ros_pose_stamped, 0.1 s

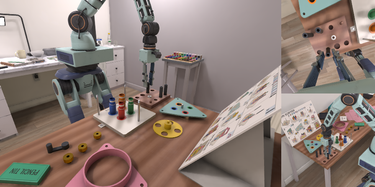R 397 157 861, 0 0 -100, -9 -100 0, 32. Base. Camera 895 -495 1153, -59 70 -40, 76 65 2
pose: {position: {x: 0.3974, y: 0.1566, z: 0.8609}, orientation: {x: -0.999, y: 0.043, z: 0.001, w: 0.002}}
gripper: {position: 0.0324}
base: {forward: 0.0000, left: 0.0000, turn_left: 0.000}

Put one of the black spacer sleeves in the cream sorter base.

pose: {position: {x: 0.3974, y: 0.1566, z: 0.8609}, orientation: {x: -0.999, y: 0.043, z: 0.000, w: 0.003}}
gripper: {position: 0.0134}
